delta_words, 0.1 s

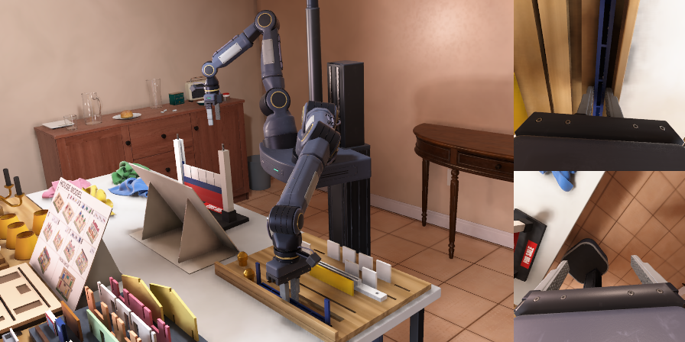R -219 440 2258, 0 100 0, 19 0 98, 110. L 38 709 1163, 0 100 0, -79 0 -61, 20. Base. Camera 737, -2 29 96, 100 7 0

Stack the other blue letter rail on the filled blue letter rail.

R tipaway 0 L up 1 away 1 B500500500
